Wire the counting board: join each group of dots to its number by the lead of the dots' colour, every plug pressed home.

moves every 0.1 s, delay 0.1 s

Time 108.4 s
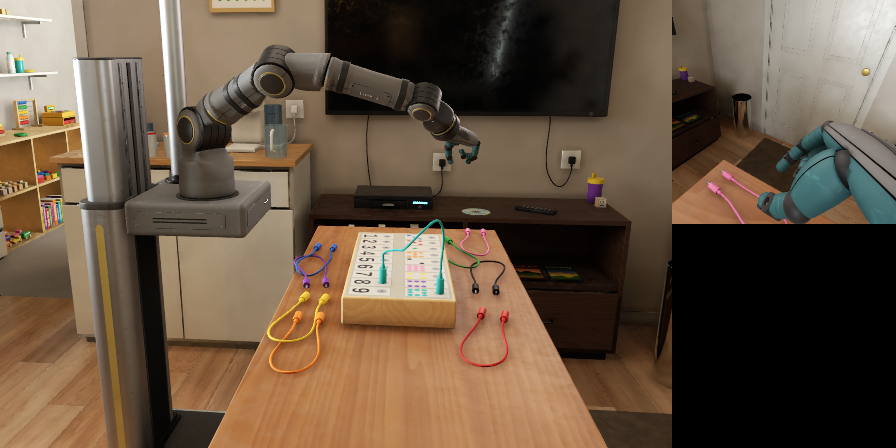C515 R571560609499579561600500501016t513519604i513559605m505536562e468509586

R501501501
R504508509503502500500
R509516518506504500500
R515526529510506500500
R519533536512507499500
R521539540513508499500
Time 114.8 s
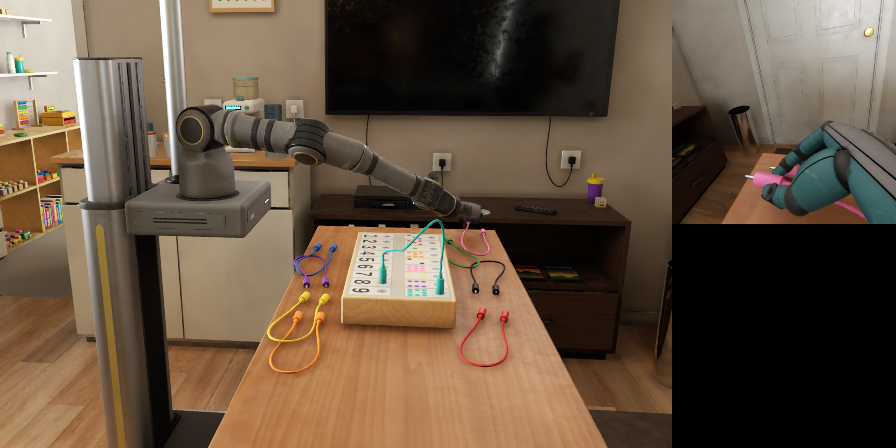C515 R586605650514560579598500482002t513528604i513548605m505538553e484548600

R485435500489504498500t502514495
R482433499486505498500t502517494i503482493
R480432500485505498500t503520492i504479491
R479432500484505497500t503523490i503477488
R479432499484505497500t504526488i501474486
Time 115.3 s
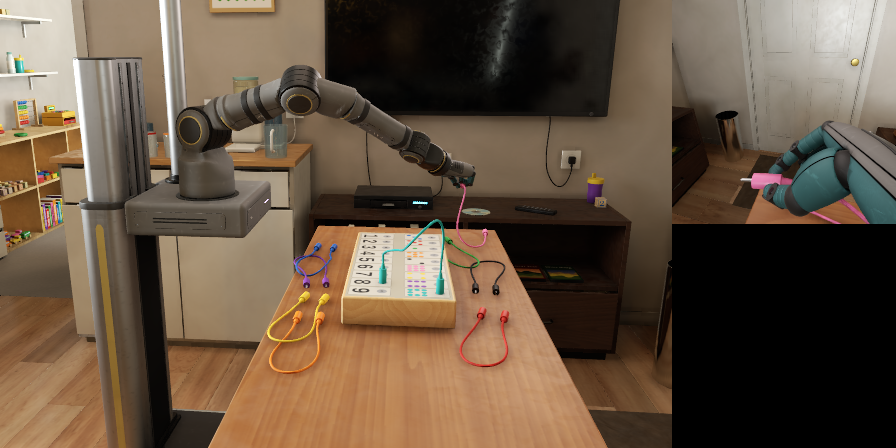C515 R581580650521571567597494476001t512528604i516548606m505538552e480519597

R480432499484505496500t505528486i504472484
R480431500484505496500t506530485i505471483
R481430500484505495500t506529485
R481429501485505495500
R481428500485504495500
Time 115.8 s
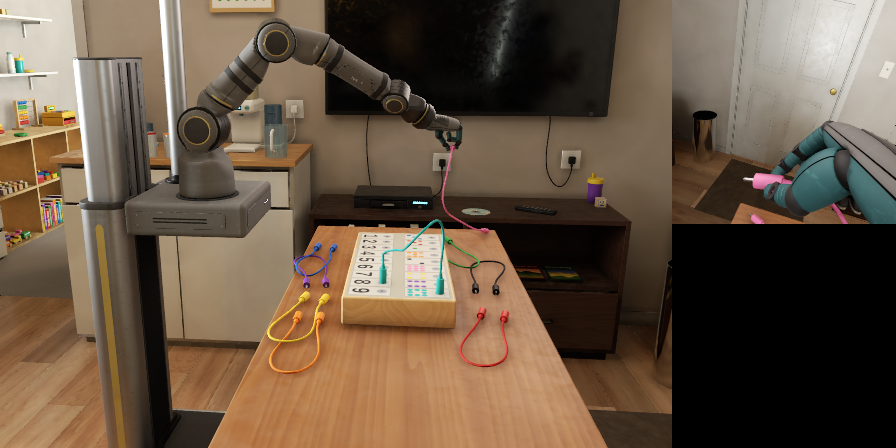C515 R573555649529582548595482473001t512529604i514547606m505538552e465493615

R480428501485504495500
R480428500484504495500
R480429500484504495500
R480430500484503495500
R480431500483503494500
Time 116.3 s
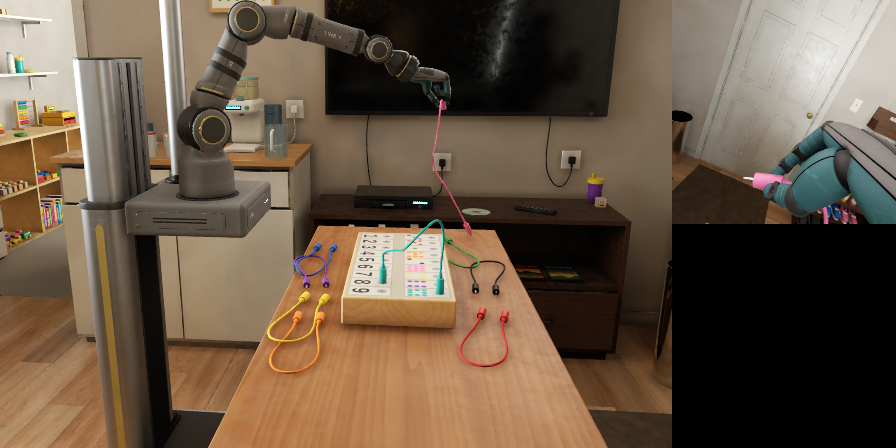C515 R565527649538588529591470473001t512529604i514547605m505538552e448483631

R480431501483502494500
R481432501483502494500
R481433501484502494500
R482437500485501494500
R483443500486501495500
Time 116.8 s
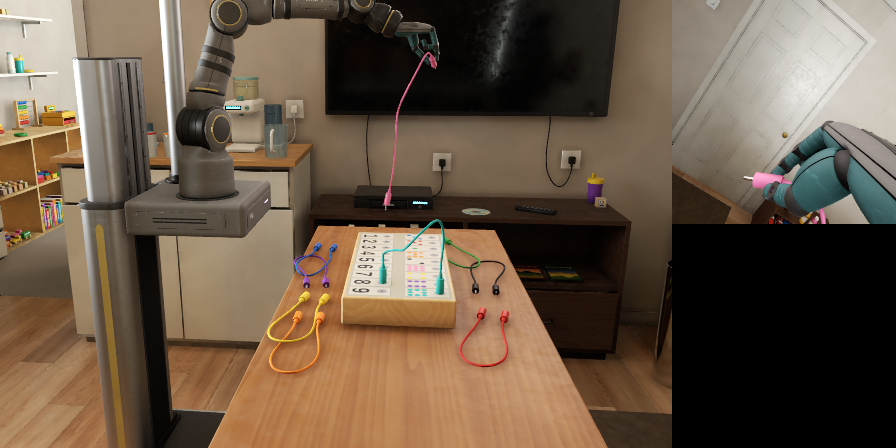C515 R558500648545589508588457478001t513529604i514547605m505538552e437480632

R486450500488501496500
R488457500489501496500t506527487i505474485
R490464500491500497500t505520492i503480491
R492471499493500497500t504513495i502487494
R495481499
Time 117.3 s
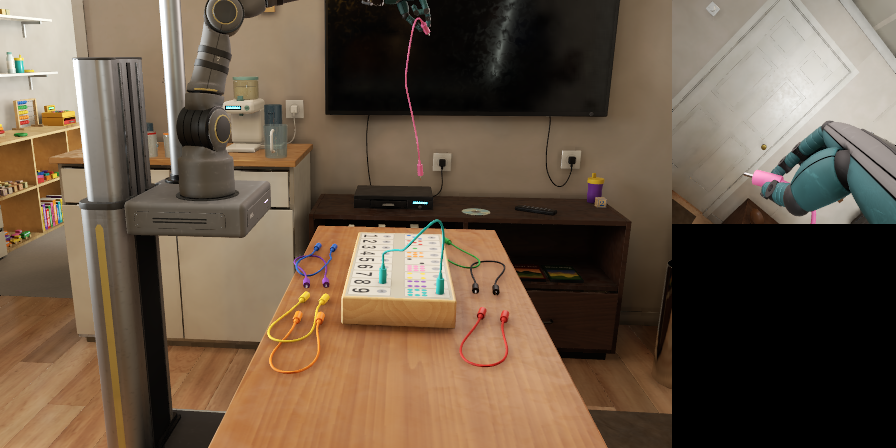C515 R552482648551586494585449485002t515528604i514548606m505538552e434479630

R498491500498500499500t501514495i502486494
Rt499513496
hold
R500500499
hold
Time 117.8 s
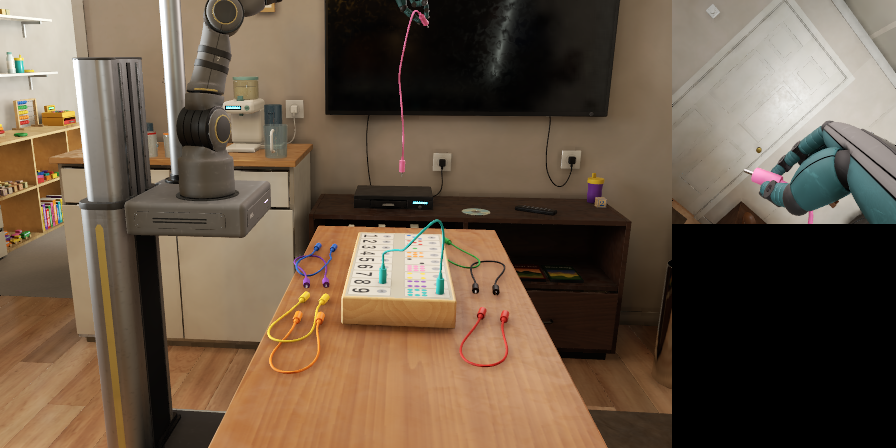C515 R551478648552585492584448486002t516528604i515548605m505538552e434479630

hold
hold
B500499500
B500494500
B500486500
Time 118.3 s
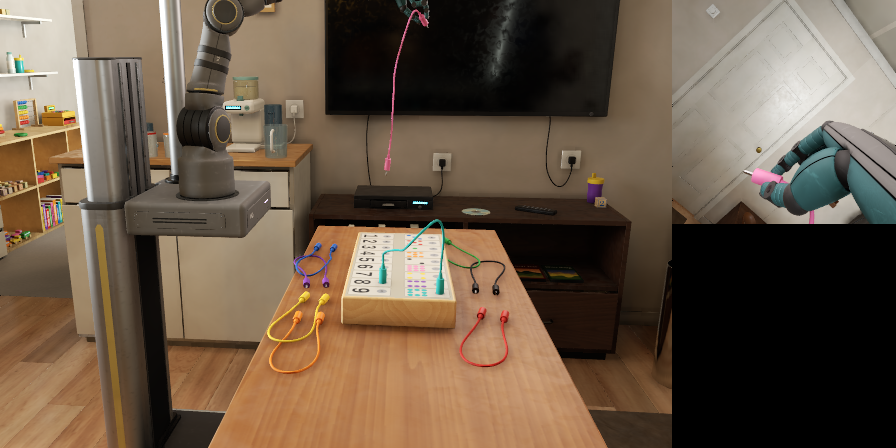C515 R551479648552585492584448487002t516528604i515548605m505538552e434479630

B500477500
B501467501
B501458501
B501450501
B501444500
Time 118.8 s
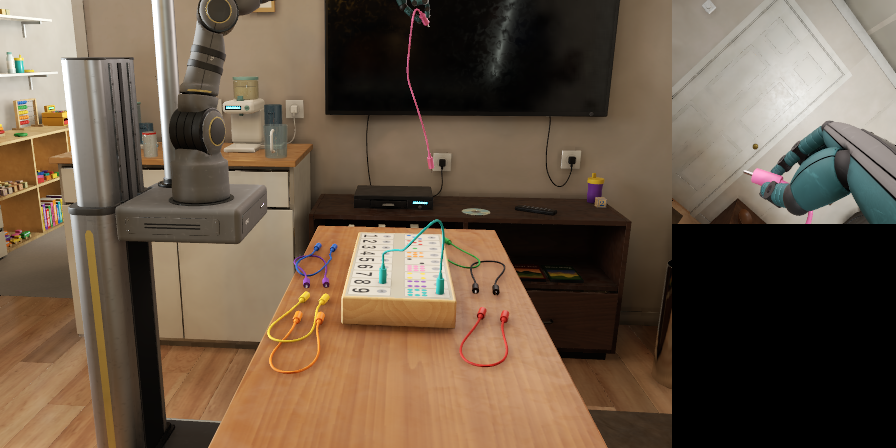C515 R550479633552585492584448487002t515528604i515548605m505538552e433478617

B501438501
B501433501
B501428501
B501425501
B501424501
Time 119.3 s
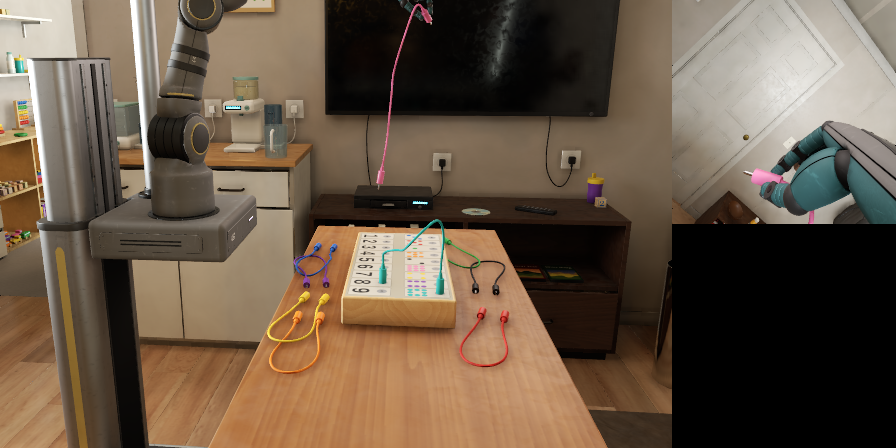C515 R547478601552585492584448487002t515528604i515548605m505538552e430478586

B501424501
B502424501
B502426501
B501430501
B501434501
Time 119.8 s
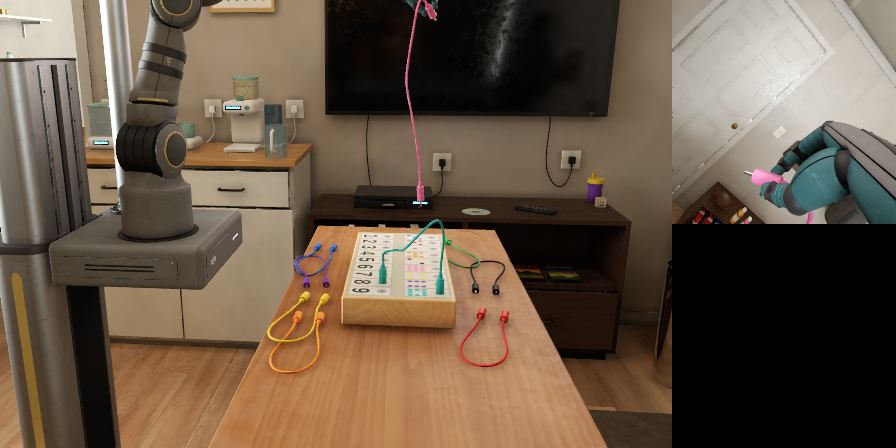C515 R544478564552585492584448487002t515528604i515548605m505538552e427479549

B501440501
B501446501
B500454501
B501461501
B501470501
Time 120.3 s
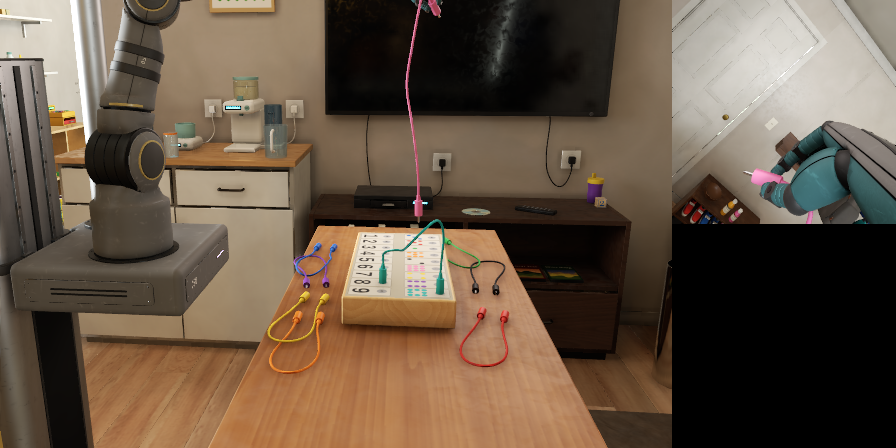C515 R541478537552585493584448487002t515528604i515548605m505538552e424479520

B500479500
B500490500
hold
hold
hold
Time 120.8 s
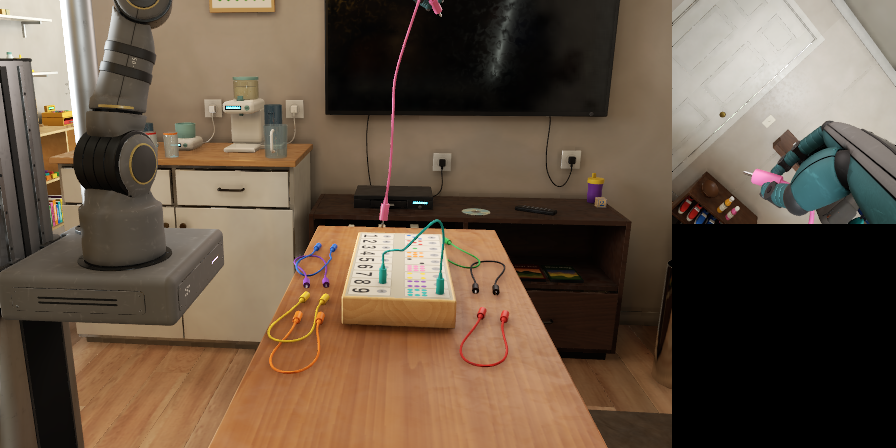C515 R541479531552585493584448488002t515528604i515548605m505538552e424479511

hold
hold
hold
hold
hold
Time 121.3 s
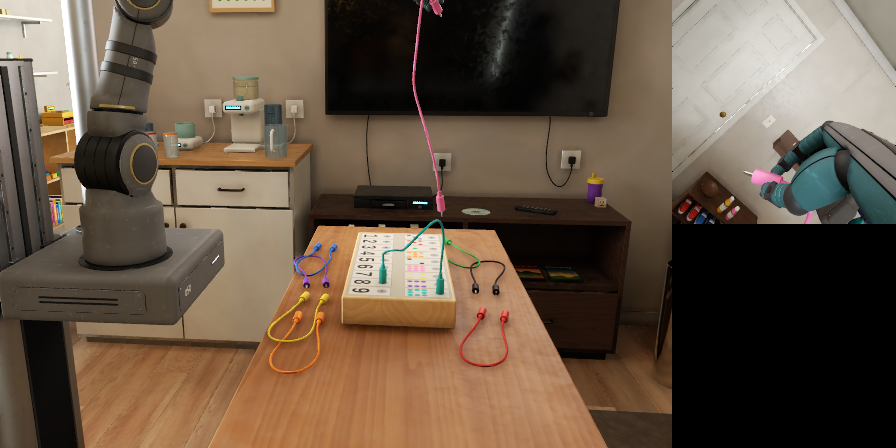C515 R541478530552585493584448488002t515528604i515548605m505538552e424479511

hold
hold
R500500495t500515495
R498500491
R497500485
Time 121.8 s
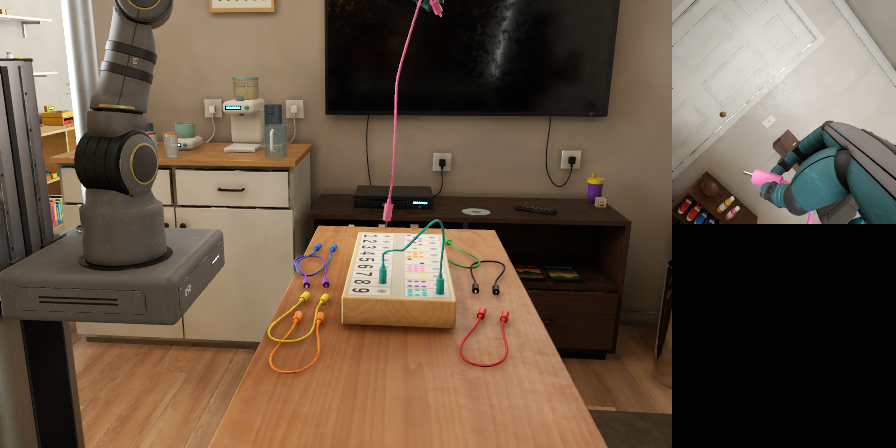C515 R540479530552585493584448488002t515528604i515548605m505538552e424478511

R495499480500501500500
R494500474
R492499469
R491500463500501500500
R489499458500502500500
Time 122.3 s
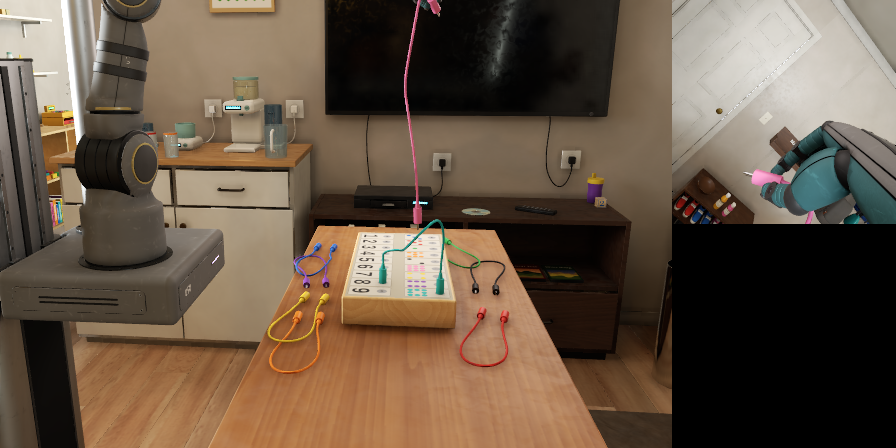C515 R538479521552585492584448487002t514528604i515548605m505538552e421477504

R488500452
R486500447500503501500
R485500440
R483500436500503501500e482506458
R483500433500503500500e481509458
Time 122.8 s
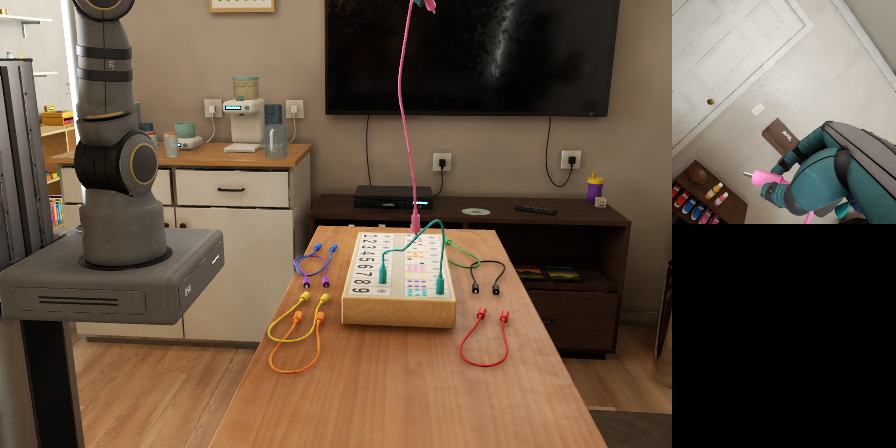C515 R533479501551585491584448484002t514528604i515548605m505538552e415477490

R483500432
R484500435500503500500
R484500439
R486500445
R487500449500502501500
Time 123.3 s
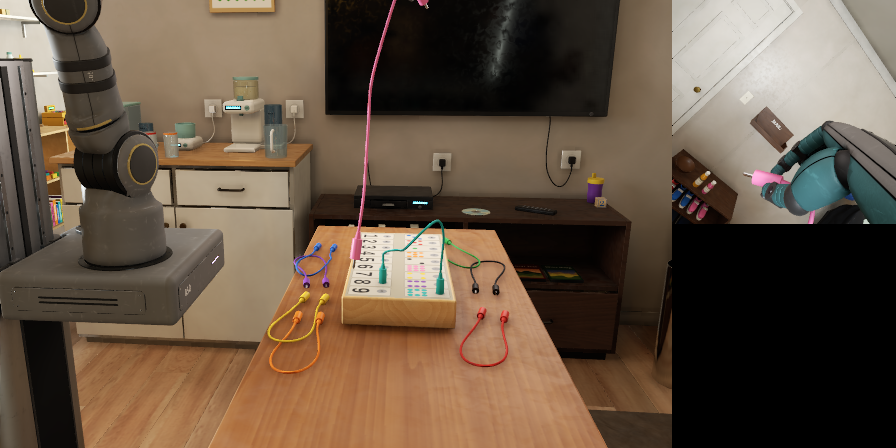C515 R526478476551585489583448482002t514528604i515548605m505538552e408481475

R489500456e492510481
R491502462500502500500e493509483
R492513470499502500500
R494526476497502501500t502515495
R496542484495501501500
